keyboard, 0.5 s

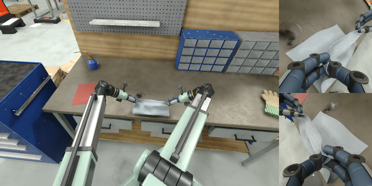R 177 676 555, -75 64 16, 54 46 70, 0, tips 0 -4 145, 12 4 147, -12 0 147. L -23 676 577, 75 64 15, 53 -46 -71, 0, tips 0 3 144, 12 0 146, -12 1 146. Camera 1549, 0 72 69, 100 0 0

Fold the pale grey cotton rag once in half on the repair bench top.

R> d3 f34 w29 k26 e21 j5 L> d1 f33 w28 k26 q26 l7
